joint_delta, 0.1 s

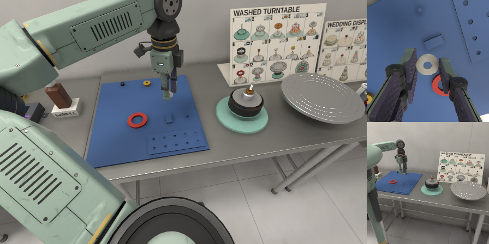R joints -54 113 75 108 64 96 -125, 658 -39 133, 0 0 -100, -92 40 0, 28. Torso joints 561. Base. Head -10 50. Camera 231 -13 486, 63 -11 -77, -17 -99 0

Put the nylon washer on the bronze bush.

R575503488482494514436494 T498 B500500500 E500499
